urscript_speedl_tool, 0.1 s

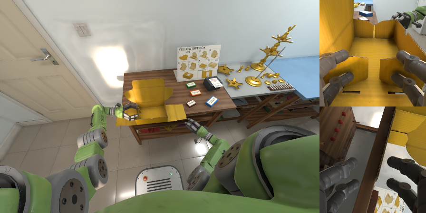R 217 741 366, -68 18 71, -29 -95 -4, 41, tips 18 -28 147, 18 29 147, -18 29 147, -18 -29 147. L -173 678 429, 97 23 12, 12 1 -99, 67, tips 19 41 147, 18 -42 147, -18 -37 146, -18 37 146. Base. Head -8 55. Camera 1515, 0 82 58, 100 0 0

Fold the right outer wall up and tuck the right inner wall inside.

speedl(in_tool([-0.003, -0.128, 0.079, -0.18, 0.01, 0.18]), a=5) # right
rq_move(176) # right
set_thumb([0.000, -0.017, 0.005]) # right
set_index([0.000, 0.022, 0.005]) # right
set_middle([0.000, 0.022, 0.005]) # right
set_ring([0.000, -0.022, 0.005]) # right
speedl(in_tool([0.000, 0.000, 0.000, 0.00, 0.00, 0.00]), a=5) # left
rq_move(149) # left
set_thumb([0.000, 0.000, 0.000]) # left
set_index([0.000, 0.000, 0.000]) # left
set_middle([0.000, 0.000, 0.000]) # left
set_ring([0.000, 0.000, 0.000]) # left
set_base([0.000, 0.000, 0.00])
set_head([0.00, 0.00])
